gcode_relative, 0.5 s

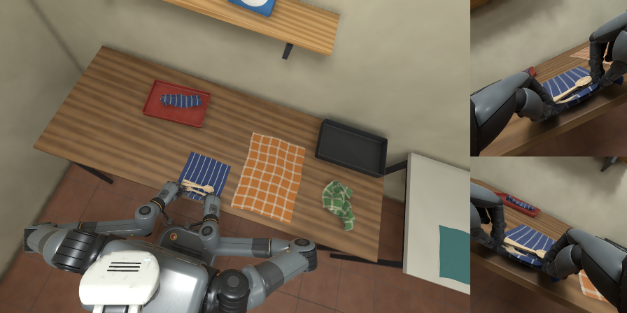R 365 -46 50, 28 25 -93, 96 0 28, 0, tips 15 37 124, 24 50 125, 6 48 125, -14 43 56. L 363 79 43, 30 -27 -91, -95 0 -31, 0, tips 16 -39 124, 24 -51 125, 6 -49 125, -14 -43 56. Base. Camera 201 -104 1146, 35 0 -94, 30 -95 11

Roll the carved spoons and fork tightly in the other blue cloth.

T1 G91 G1 X14.8 Y0.1 Z5.7 A0.1 B12.4 C0.0 S0.0
T2 G91 G1 X14.6 Y-0.9 Z4.1 A0.1 B12.2 C-0.1 S0.5
